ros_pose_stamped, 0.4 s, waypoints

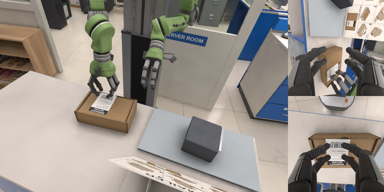R 446 26 99, 10 0 -100, -12 99 -1, 29, tips 18 -23 147, 18 23 146, -18 23 147, -18 -23 146. L 376 193 143, 76 8 -65, 64 7 76, 50, tips 18 33 146, 18 -33 147, -18 -33 147, -18 33 146. Base. Camera 894 329 573, -70 -20 -68, -33 94 6
right_pose: {position: {x: 0.4465, y: 0.0256, z: 0.0989}, orientation: {x: -0.061, y: 0.997, z: -0.001, w: 0.049}}
right_gripper: {position: 0.0291}
right_thumb: {thumb_x: 0.0180, thumb_y: -0.0226, thumb_z: 0.1466}
right_index: {index_x: 0.0184, index_y: 0.0225, index_z: 0.1463}
right_middle: {middle_x: -0.0184, middle_y: 0.0228, middle_z: 0.1470}
right_ring: {ring_x: -0.0184, ring_y: -0.0233, ring_z: 0.1463}
left_pose: {position: {x: 0.3763, y: 0.1932, z: 0.1429}, orientation: {x: 0.606, y: 0.675, z: 0.314, w: 0.280}}
left_gripper: {position: 0.0499}
left_thumb: {thumb_x: 0.0182, thumb_y: 0.0333, thumb_z: 0.1463}
left_index: {index_x: 0.0184, index_y: -0.0327, index_z: 0.1467}
left_middle: {middle_x: -0.0184, middle_y: -0.0331, middle_z: 0.1468}
left_ring: {ring_x: -0.0184, ring_y: 0.0329, ring_z: 0.1463}
base: {forward: 0.0000, left: 0.0000, turn_left: 0.000}

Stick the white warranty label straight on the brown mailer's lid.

right_pose: {position: {x: 0.4464, y: 0.0254, z: 0.0738}, orientation: {x: -0.058, y: 0.997, z: 0.001, w: 0.052}}
right_gripper: {position: 0.0292}
right_index: {index_x: 0.0184, index_y: 0.0226, index_z: 0.1464}
left_pose: {position: {x: 0.3763, y: 0.1922, z: 0.1430}, orientation: {x: 0.607, y: 0.674, z: 0.314, w: 0.281}}
left_gripper: {position: 0.0498}
left_thumb: {thumb_x: 0.0182, thumb_y: 0.0333, thumb_z: 0.1462}
left_index: {index_x: 0.0184, index_y: -0.0320, index_z: 0.1466}
left_middle: {middle_x: -0.0184, middle_y: -0.0324, middle_z: 0.1468}
left_ring: {ring_x: -0.0184, ring_y: 0.0321, ring_z: 0.1463}
base: {forward: 0.0000, left: -0.0001, turn_left: 0.000}
